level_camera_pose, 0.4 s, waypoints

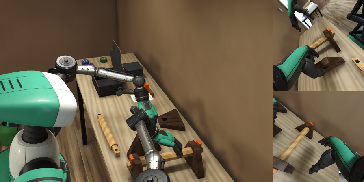R 102 819 911, 0 100 -1, 95 0 31, 96, tips 15 -12 123, 21 106 124, 4 106 125, -13 107 122, -28 104 102. L 37 882 1144, 0 100 1, -37 -1 93, 33, tips 15 -14 124, 15 -79 125, 6 -44 74, -10 -40 65, -21 -39 59. Base. Camera 1022, 0 51 86, 100 0 0
R525705478500600499595500531096t500500500i500500500m500500500r500500500l500500500 L509720536500600501463499593033t500500500i500500500m500500500r500500500l500500500 B500500500

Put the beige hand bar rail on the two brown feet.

R525705478500600500595500531096 L509712536500600501463499593033l500500501
